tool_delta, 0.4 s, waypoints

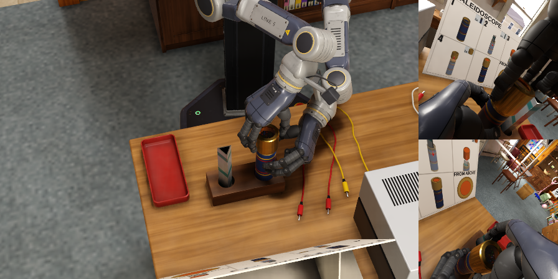R 80 1141 892, 0 100 0, -88 0 -48, 61, tips 15 9 124, 23 85 126, 7 84 126, -10 41 66, -22 39 60. L 81 1213 893, -91 37 -20, -22 0 98, 36, tips 15 -21 124, 23 -71 126, 6 -72 125, -10 -43 56, -22 -42 51. Base. Camera 1311, -3 79 62, 100 4 0

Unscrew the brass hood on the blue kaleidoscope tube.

R500499500499499522501t500500500i500500500r500500500l500500500 L500500500500500500485t503465488i499518495m499519493r500501500l500500500 B500500500
